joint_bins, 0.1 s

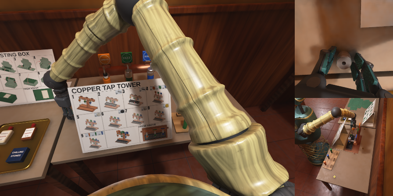R joints 121 -2 43 91 -48 -50 7, 729 147 741, 0 0 -100, -83 56 0, 53. Torso joints 469. Base. Camera 126 -33 1322, 66 -29 -69, -40 -92 0

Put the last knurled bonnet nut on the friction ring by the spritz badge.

128 128 128 128 128 128 128 30 128 128 128 128
